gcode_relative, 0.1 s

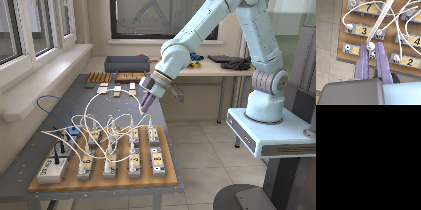R 606 237 197, 51 20 -84, 37 -93 1, 10. Camera 641 968 500, -10 -92 -37, -99 10 2

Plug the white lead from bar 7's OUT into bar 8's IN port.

G91 G1 X-2.7 Y6.5 Z1.0 A0.8 B-1.4 C-2.3 S0.0
